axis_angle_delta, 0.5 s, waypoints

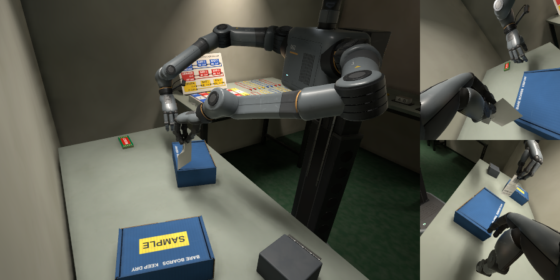R 595 -227 151, -7 -15 -99, 1 99 -15, 66, tips 17 5 124, 27 88 125, 6 88 124, -16 88 121. L 584 91 230, 13 -15 -98, -72 66 -20, 0, tips 17 -40 123, 24 -51 124, 6 -54 123, -12 -46 120. Base. Camera 702 890 644, -22 -86 -46, -97 23 3

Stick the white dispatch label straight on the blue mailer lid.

right position: 0.0 0.0 0.0; thumb: 0.0 0.0 0.0; index: 0.0 0.0 0.0; middle: 0.0 0.0 0.0; ring: 0.0 0.0 0.0
left position: -2.0 -3.0 -0.3; rotation: -0.22 -0.18 -0.96 19.4; gripper: 0.0; thumb: 0.4 -1.4 -0.6; index: -0.1 1.2 -0.5; middle: 0.0 0.6 -0.3; ring: 0.0 0.0 0.0
base: 0.0 0.0 0.0
